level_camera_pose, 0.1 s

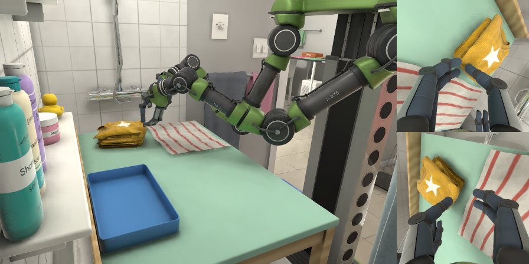R -176 306 1155, -45 88 -14, 59 41 69, 37, tips 0 -28 145, 12 27 147, -12 27 147. L -190 326 1006, -44 89 11, -72 -43 55, 6, tips 0 12 146, 12 -11 146, -12 -11 146. Base. Camera 1238, 1 34 94, 100 -3 0
R456577539455588486559541569037t500500500i500500500m500500500 L452582502456589511428457555006t500500500i500500500m500500500 B500500500

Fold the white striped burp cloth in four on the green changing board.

Ri500501501 L459578498456589511428458555006
